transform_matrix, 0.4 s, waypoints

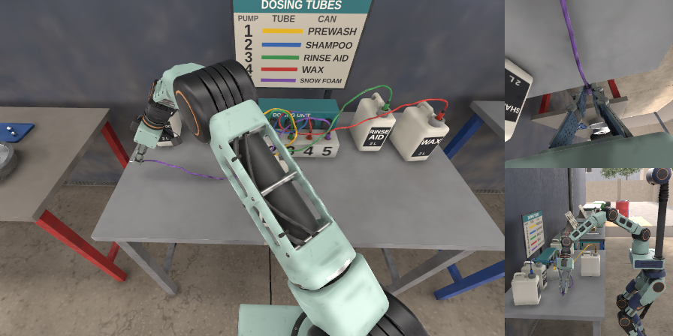R 534 534 879, 0 55 -84, -100 -3 -2, 14. Base. Camera -2 137 1450, 66 2 -75, 3 -100 0
matrix: 0.034 -0.999 -0.002 0.534 -0.837 -0.030 0.546 0.534 -0.546 -0.017 -0.838 0.879; gripper: 0.014
base: 0.000 0.000 0.000

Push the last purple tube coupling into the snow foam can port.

matrix: 0.393 -0.910 -0.131 0.524 -0.856 -0.414 0.310 0.493 -0.337 -0.010 -0.942 0.960; gripper: 0.000
